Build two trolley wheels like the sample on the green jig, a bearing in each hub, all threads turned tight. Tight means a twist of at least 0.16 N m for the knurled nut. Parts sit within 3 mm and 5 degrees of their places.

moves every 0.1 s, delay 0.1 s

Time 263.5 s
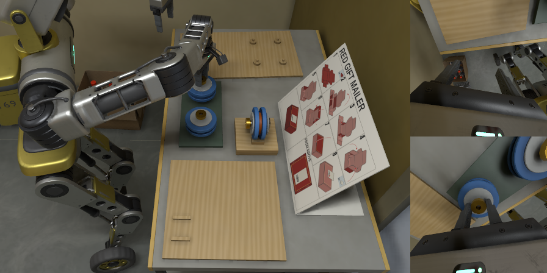C554 R499710457500600500443500418033e484637389 L465698520500600500465500406083e398647547

R500500500500556500500
R500500500500552500500e496490505
R500500500500533500500
hold
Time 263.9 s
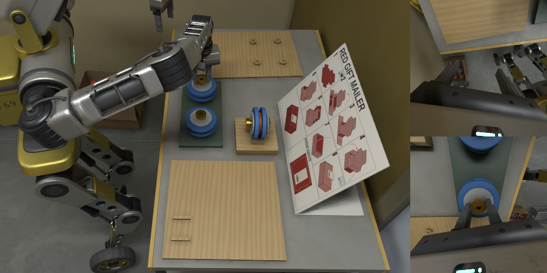C554 R499710457500600500401500484033e482634390 L465698520500600500465500406083e398647547

hold
R500500500500500500500
R500500500500500500512
hold
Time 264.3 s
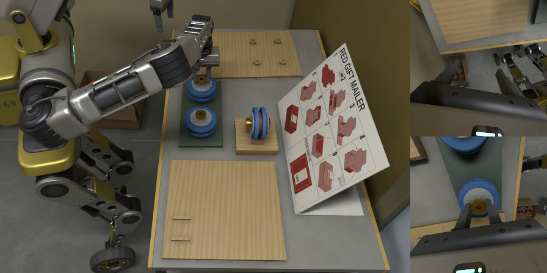C554 R499710457500600500400500495033e482633391 L465698520500600500465500406083e398647547

hold
hold
R500500500500496500500
R500500500500477500500
R500500500500457500500
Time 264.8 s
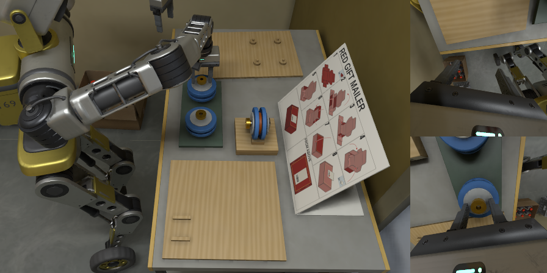C554 R499710457500600500400500492045e482634391 L465698520500600500465500406083e398647547

R500500500500447500500
R500501499500445500500
R501500500500444500500
R500500500500444500500
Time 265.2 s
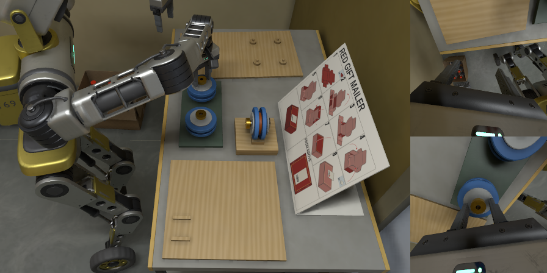C554 R499710457500600500429500429045e483637389 L465698520500600500465500406083e398647547

R500500500500444499500
R500500500500444500500
R500500500500444500500
R500500500500445500500
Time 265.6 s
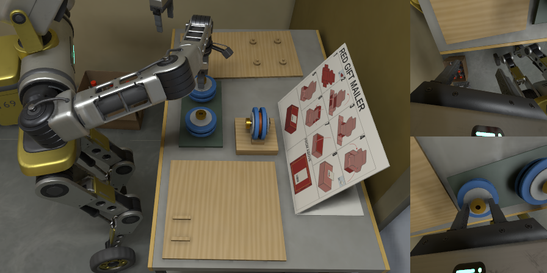C554 R499710457500600500505500400045e484640388 L465698520500600500465500406083e398647547

R500501500500445500500
R500500500500444500500
R500500500500444500500
R500500500500444500500
